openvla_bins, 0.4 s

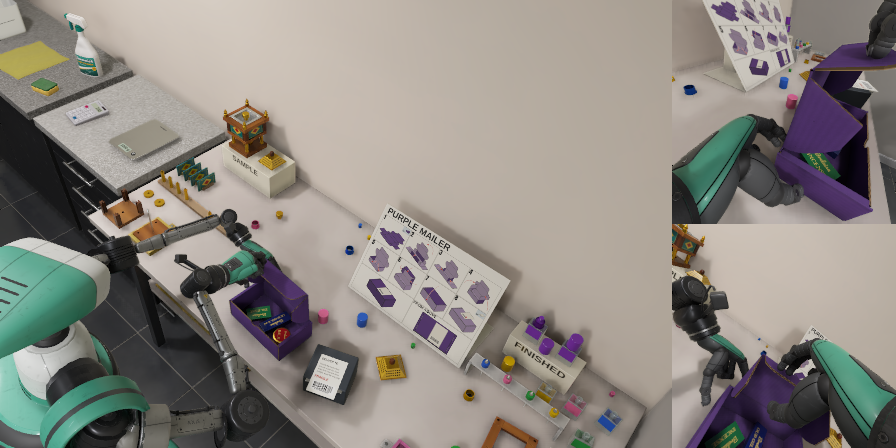R -232 132 1565, 26 39 88, 63 -76 15, 45, tips 15 16 124, 24 76 126, 6 77 125, -10 41 65, -22 39 60. L -229 182 1726, -3 100 -1, -100 -3 -6, 63, tips 15 -7 124, 24 -85 125, 6 -86 125, -10 -40 66, -22 -39 60. Base. Camera 2267, 5 -70 -71

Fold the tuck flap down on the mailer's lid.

139 103 121 103 99 131 120 128 128 128 128 129 128 128 128 128 128 128 128 128 128 128 128 128 128 128 128 128 169 128 128 128 128 126 128 128 128 128 128 128 128 128 128 128 128 128 128
